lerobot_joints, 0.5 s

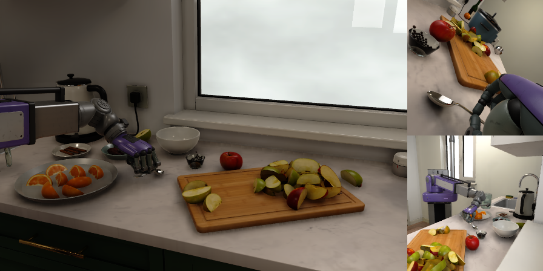R joints -44 81 119 -50 -83 94, 597 311 19, 14 -17 -97, 71 -67 22, 0, tips 18 40 103, 20 54 103, 7 32 70, -8 29 64, -18 31 57. Torso joints 695. Camera 446 -675 470, 29 90 -32, 95 -31 0
{"j1.pos": -43.6, "j2.pos": 81.0, "j3.pos": 118.8, "j4.pos": -50.4, "j5.pos": -83.0, "j6.pos": 94.0, "grip.pos": 0, "thumb_x.pos": 18.2, "thumb_y.pos": 39.9, "thumb_z.pos": 103.2, "index_x.pos": 20.0, "index_y.pos": 53.8, "index_z.pos": 103.2, "middle_x.pos": 6.9, "middle_y.pos": 32.1, "middle_z.pos": 70.0, "ring_x.pos": -8.1, "ring_y.pos": 28.8, "ring_z.pos": 64.0, "little_x.pos": -17.6, "little_y.pos": 30.8, "little_z.pos": 56.8, "t1.pos": 694.5}

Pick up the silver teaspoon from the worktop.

{"j1.pos": -43.1, "j2.pos": 79.6, "j3.pos": 114.3, "j4.pos": -49.5, "j5.pos": -81.8, "j6.pos": 96.7, "grip.pos": 0, "thumb_x.pos": 18.9, "thumb_y.pos": 46.6, "thumb_z.pos": 100.0, "index_x.pos": 20.9, "index_y.pos": 47.7, "index_z.pos": 99.0, "middle_x.pos": 6.8, "middle_y.pos": 32.0, "middle_z.pos": 70.0, "ring_x.pos": -8.5, "ring_y.pos": 29.0, "ring_z.pos": 63.1, "little_x.pos": -16.9, "little_y.pos": 30.8, "little_z.pos": 57.0, "t1.pos": 694.5}
